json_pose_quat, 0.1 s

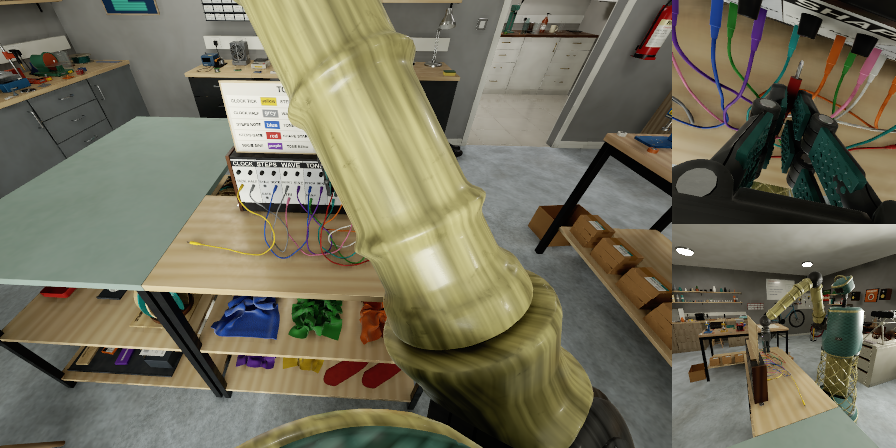R 689 -471 163, -1 0 -100, -65 -76 0, 8. Base. Head -37 40. Camera 118 -51 622, 61 -46 -65, -60 -80 0
{"arm": {"position": [0.689, -0.471, 0.163], "rotation": [0.000, 0.939, -0.343, -0.003], "gripper": 0.008}, "base": [0.000, 0.000, 0.000], "head": [-0.645, 0.705]}

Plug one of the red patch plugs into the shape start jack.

{"arm": {"position": [0.703, -0.477, 0.128], "rotation": [-0.001, 0.939, -0.343, 0.002], "gripper": 0.000}}
